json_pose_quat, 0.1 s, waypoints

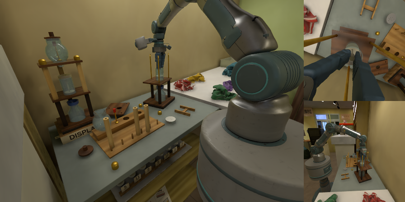R 685 63 268, -1 3 -100, -55 83 4, 12. Base. Camera -227 411 453, 87 -27 -41, -32 -95 -6
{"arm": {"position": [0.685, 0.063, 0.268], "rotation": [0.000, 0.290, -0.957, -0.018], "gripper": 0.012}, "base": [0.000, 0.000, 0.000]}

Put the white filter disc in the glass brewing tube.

{"arm": {"rotation": [0.001, 0.289, -0.957, -0.015], "gripper": 0.022}, "base": [0.001, 0.000, 0.000]}
